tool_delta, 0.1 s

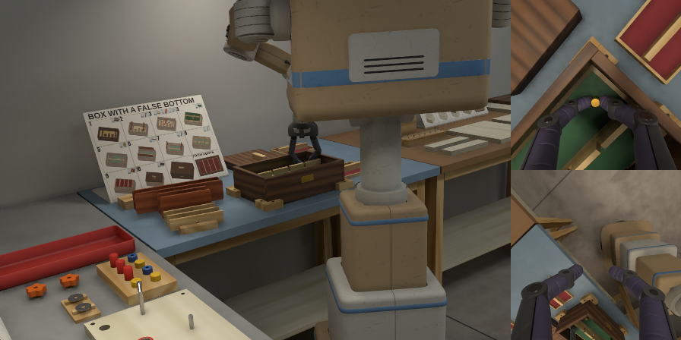R 504 308 1687, 0 100 0, -13 0 -99, 34, tips 0 -25 146, 0 25 147. L 125 499 1824, 3 98 21, 98 1 -21, 7, tips 0 12 145, 0 -12 146. Base. Camera 1381, -2 27 96, 100 7 0

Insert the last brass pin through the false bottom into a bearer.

R500500500500500500501t500499501i500501500 L500500501500500500503t500503500i500498500 B500500500
